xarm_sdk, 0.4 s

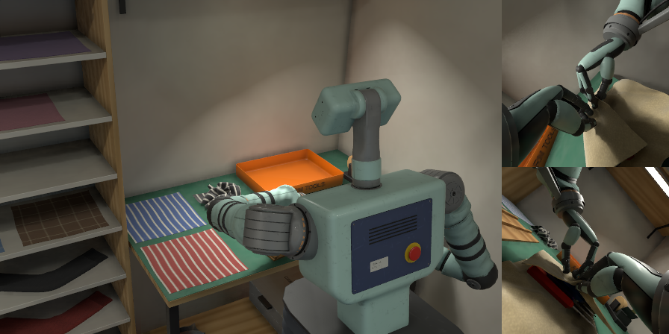R 447 -245 47, 67 5 -74, 74 6 67, 0, tips 14 37 104, 19 45 106, 3 38 105. L 471 -217 48, 3 -42 -91, -7 90 -42, 5, tips 13 -32 104, 18 -49 105, 3 -49 105. Base. Camera -789 782 1013, 78 -44 -44, -48 -87 2
right.set_servo_cartesian([447.1, -245.4, 47.1, 138.1, 0.2, 94.7])
right.set_gripper_position(0)
right.move_thumb(13.8, 37.4, 104.0)
right.move_index(18.6, 44.9, 106.3)
right.move_middle(3.4, 38.5, 105.5)
left.set_servo_cartesian([471.1, -217.4, 47.8, -154.9, -0.1, -175.4])
left.set_gripper_position(52)
left.move_thumb(13.0, -31.7, 103.5)
left.move_index(17.5, -49.3, 105.2)
left.move_middle(3.4, -49.1, 105.1)
base.move(0.0, 0.0, 0.0)

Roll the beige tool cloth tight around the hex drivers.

right.set_servo_cartesian([447.2, -245.5, 47.1, 138.1, 0.2, 94.7])
right.set_gripper_position(501)
right.move_thumb(12.2, 6.6, 103.4)
right.move_index(17.8, 70.3, 104.4)
right.move_middle(3.2, 67.1, 104.2)
left.set_servo_cartesian([471.2, -217.3, 47.2, -154.9, -0.1, -175.4])
left.set_gripper_position(110)
left.move_thumb(12.0, -26.7, 105.5)
left.move_index(17.9, -49.5, 105.1)
left.move_middle(3.4, -49.3, 105.1)
